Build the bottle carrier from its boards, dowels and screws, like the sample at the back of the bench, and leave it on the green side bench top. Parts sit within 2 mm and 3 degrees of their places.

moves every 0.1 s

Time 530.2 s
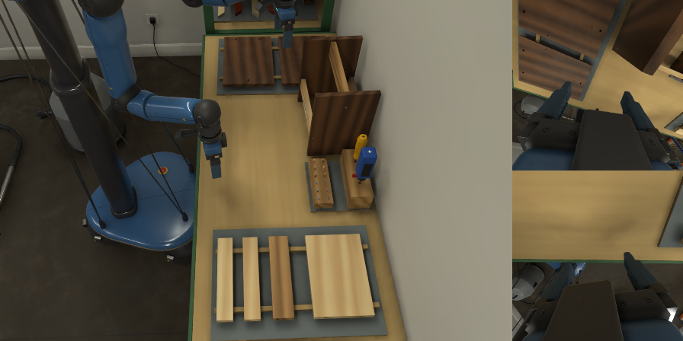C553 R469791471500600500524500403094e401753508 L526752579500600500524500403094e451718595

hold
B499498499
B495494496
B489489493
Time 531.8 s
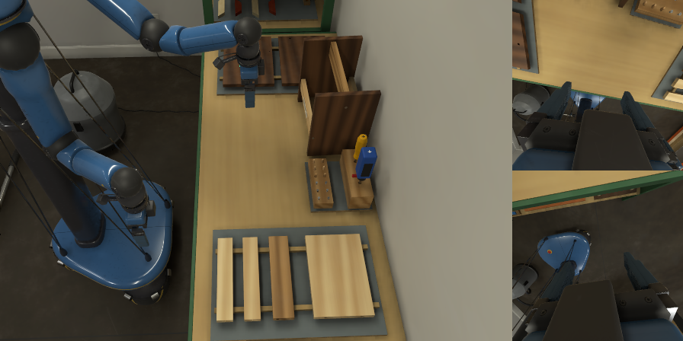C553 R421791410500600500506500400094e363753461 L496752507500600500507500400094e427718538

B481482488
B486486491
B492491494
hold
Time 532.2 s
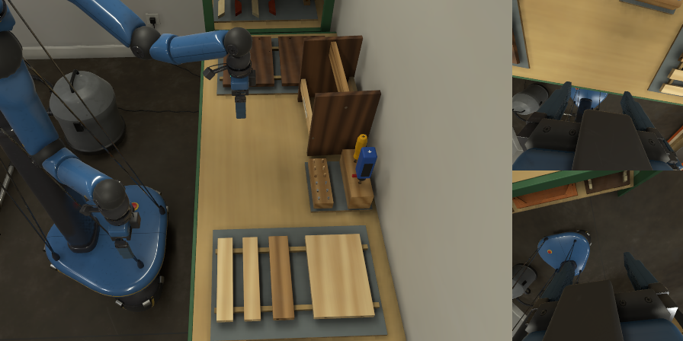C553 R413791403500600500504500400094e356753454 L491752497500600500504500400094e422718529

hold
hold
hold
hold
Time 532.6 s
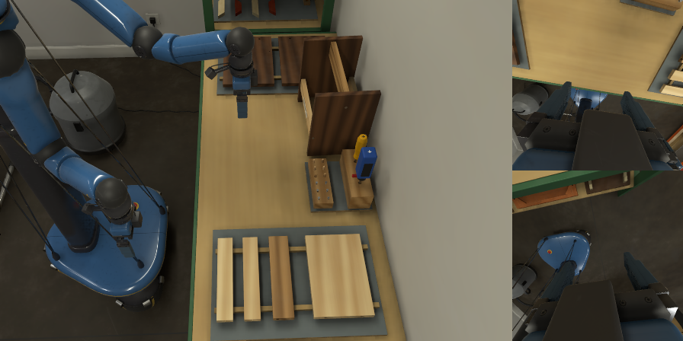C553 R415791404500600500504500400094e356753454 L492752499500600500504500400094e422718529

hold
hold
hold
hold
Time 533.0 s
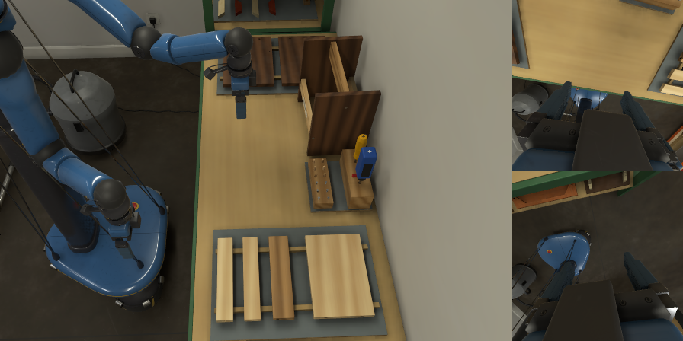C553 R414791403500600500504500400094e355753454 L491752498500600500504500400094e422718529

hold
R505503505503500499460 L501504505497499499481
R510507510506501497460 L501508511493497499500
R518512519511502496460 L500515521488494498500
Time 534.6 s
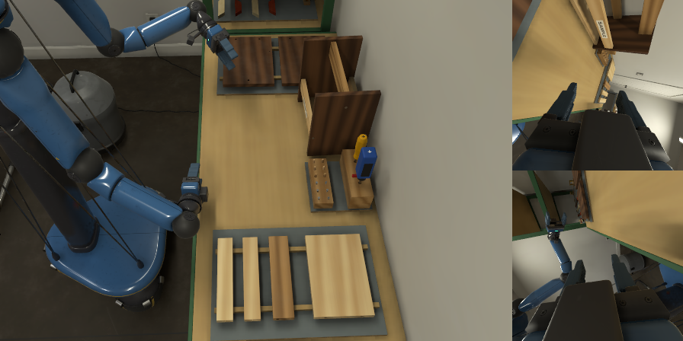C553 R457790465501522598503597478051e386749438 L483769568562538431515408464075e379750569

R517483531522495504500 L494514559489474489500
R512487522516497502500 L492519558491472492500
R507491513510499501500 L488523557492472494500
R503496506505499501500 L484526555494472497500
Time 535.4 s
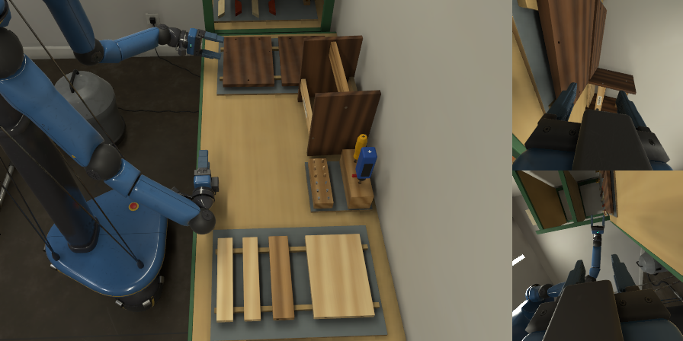C553 R462786474496500600500600500051e400743437 L469792614598521493520402497075e361753563

L486526521498487503500
L492518511499493502500
L497510504499497501500
L500504501500499500500
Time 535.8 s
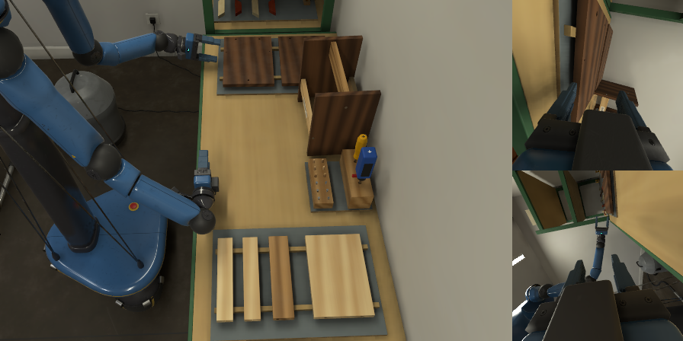C553 R462786474496500600500600500051e400743437 L466799618597523502523403501075e360753562

hold
hold
hold
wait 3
L501502500
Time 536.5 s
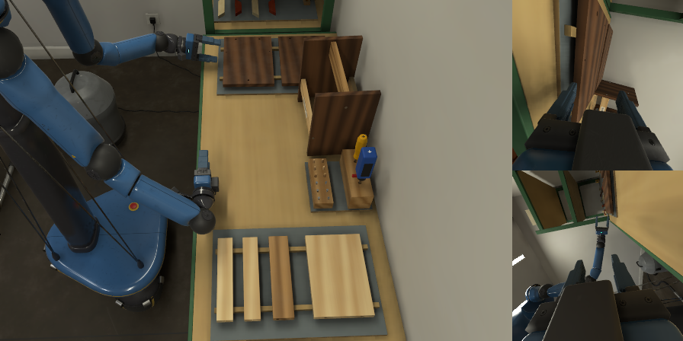C553 R462786474496500600500600500051e400743437 L466799618597522502522403500075e360753562

L503505499
L506508499
L509511500
L511509500
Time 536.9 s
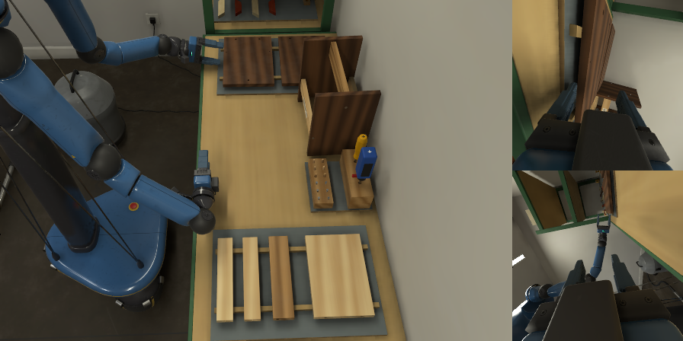C553 R462786474496500600500600500051e400743437 L469803618597522502522403500075e362753565

L512507500
L510503500
L508501500
L506500500
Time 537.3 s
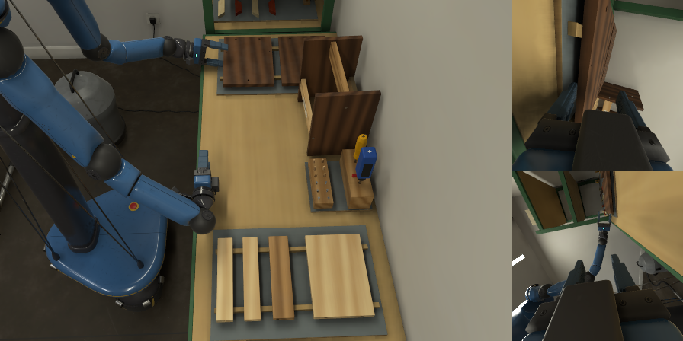C553 R462786474496500600500600500051e400743437 L473804618597522502522403500075e366752567

L504499501
hold
hold
L500499500500500500460
L500499499500500500460
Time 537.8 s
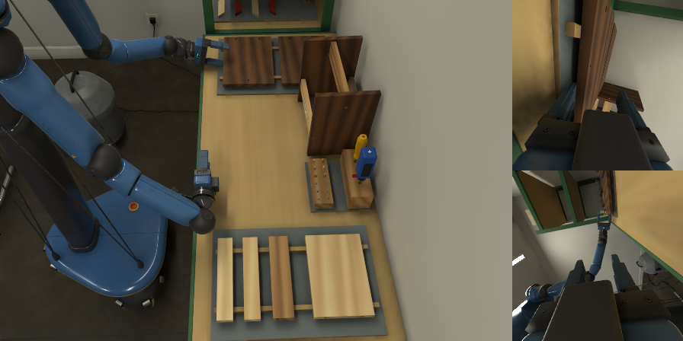C553 R462786474496500600500600500051e400743437 L474804618597523502523403501075e367752568

L500499499500500500460
hold
L500499500500500500460
L500499500500500500460
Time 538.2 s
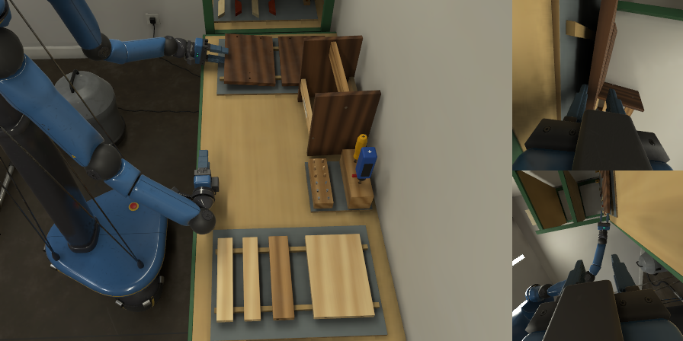C553 R462786474496500600500600500051e400743437 L474804618597523502523403501036e366752568

L500499500500500500463
hold
hold
hold
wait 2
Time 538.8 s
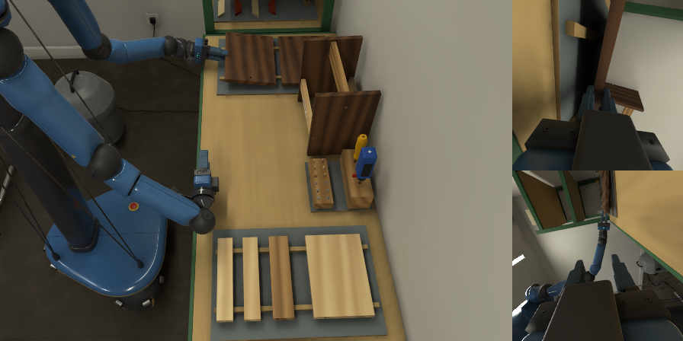C553 R462786474496500600500600500051e400743437 L474804618597523502523403501016e366752568

L496500500
L492501500
L485503500501501500500
L480504500
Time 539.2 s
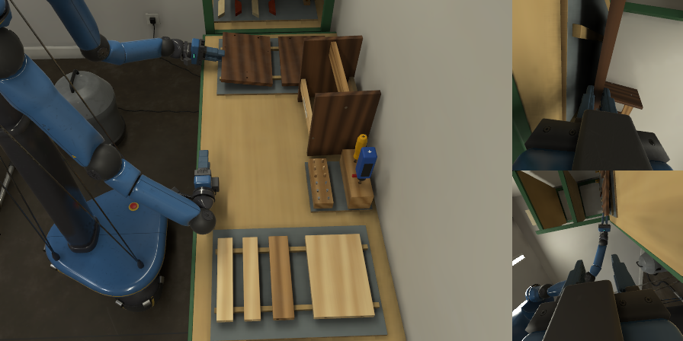C553 R462786474496500600500600500051e400743437 L471805618598521502521402501016e365753567

R499499500 L478506499
L479509499
L481510499
L485510499
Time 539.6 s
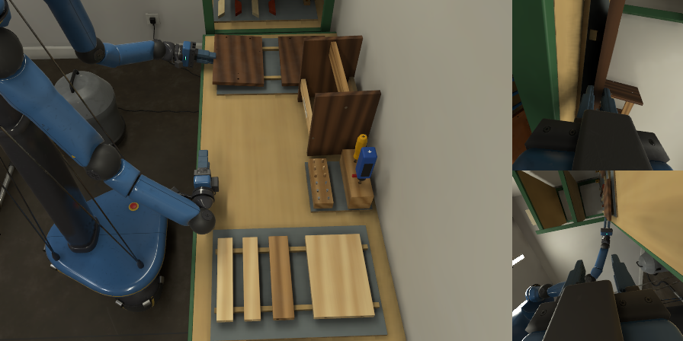C553 R462786474496500600500600500051e399743437 L461808618598521502521402500017e362753564

L489508500
L493504500500500501513
L496502500
L498501500
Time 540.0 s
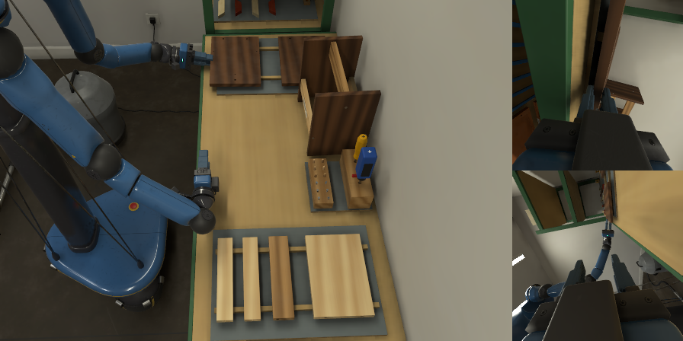C553 R462786474496500600500600500051e399743437 L459810618598521502521402501017e361753564

L499500500501500502500
hold
hold
L500500500
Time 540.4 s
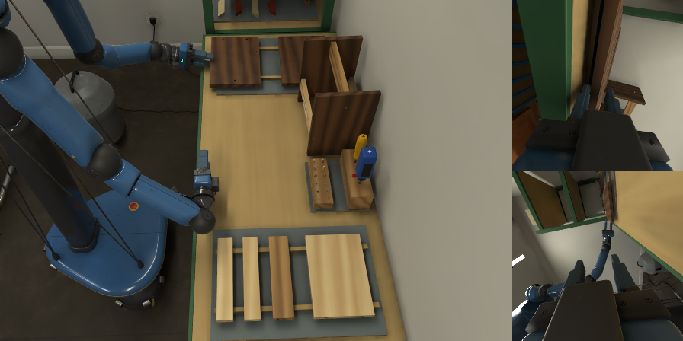C553 R462786474496500600500600500051e399743437 L458810618597522502522403500030e360753564

L502500500
L503501500
L505501500
L507501501
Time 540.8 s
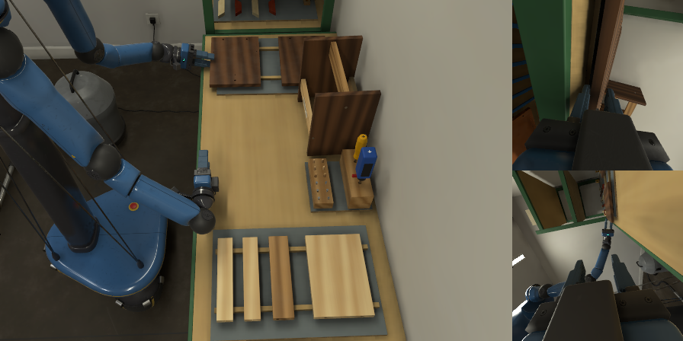C553 R462786474496500600500600500051e399743437 L460810618597522502522403500030e361753564

L509501501
L508502500
L506501500
L504500500500500500470
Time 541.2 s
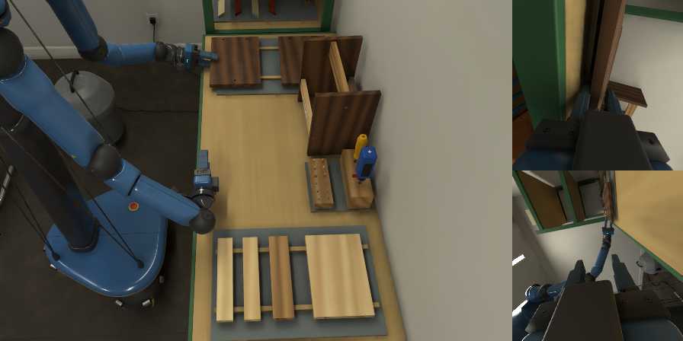C553 R462786474496500600500600500051e399743437 L463811618597522502522403500030e363753566

L501498500
L500494500
L500488500
L500483500
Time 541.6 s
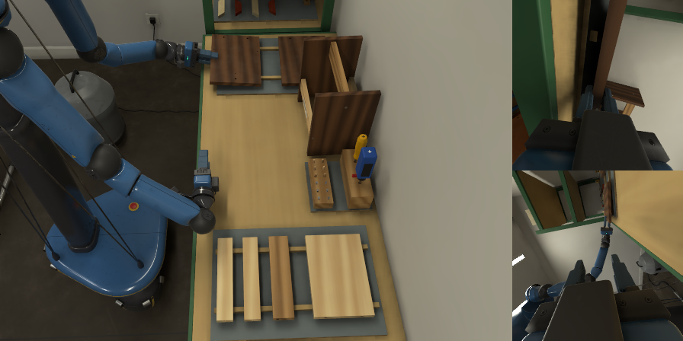C553 R462786474496500600500600500051e399743437 L464807618598521502521402501019e362753565

L499484499
L499486499
L499490499
L499494500
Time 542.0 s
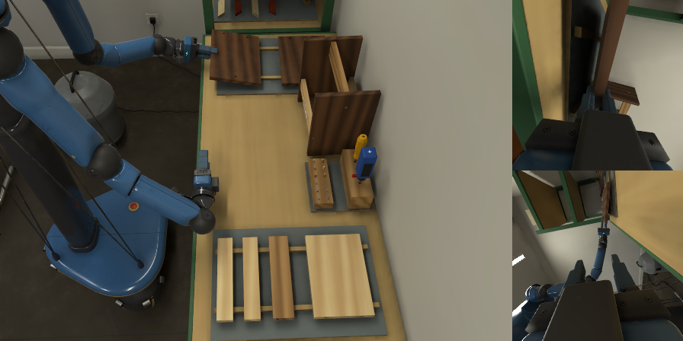C553 R462786474496500600500600500051e399743437 L464802618598521502521402501016e360753562

L499496500
hold
hold
hold
L499494499501501500500
